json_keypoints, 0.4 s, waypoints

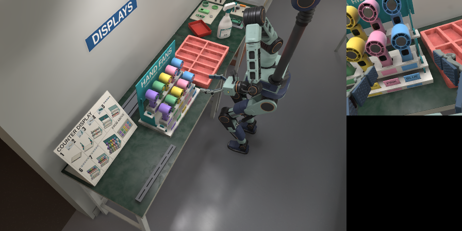R 272 385 161, 94 -2 -34, -3 -100 -1, 113. Base. Camera -24 1387 1266, 27 -52 -81, -89 -45 0
{"arm": {"points": [158.8, 387.9, 202.0, 273.3, 451.4, 161.6, 269.7, 318.9, 160.5]}, "base": [0.0, 0.0, 0.000]}

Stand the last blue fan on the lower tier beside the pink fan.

{"arm": {"points": [155.7, 388.9, 204.3, 270.9, 464.7, 163.9, 266.4, 306.7, 163.8]}, "base": [0.0, -0.1, 0.000]}
